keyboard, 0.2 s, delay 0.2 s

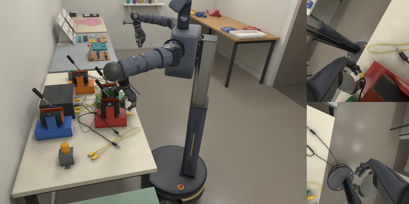R -97 579 1837, 7 74 -67, 33 62 71, 28, tips 15 25 124, 24 68 126, 6 68 125, -10 40 66, -22 39 60. L -146 805 1256, -36 92 13, -92 -37 11, 23, tips 15 -28 124, 24 -66 125, 6 -66 125, -10 -40 62, -22 -39 56. Base. Camera 1711, 2 52 85, 100 -4 0

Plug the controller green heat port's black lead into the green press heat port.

L> x1 index 0 1 0 ring 0 0 1 little 0 0 1
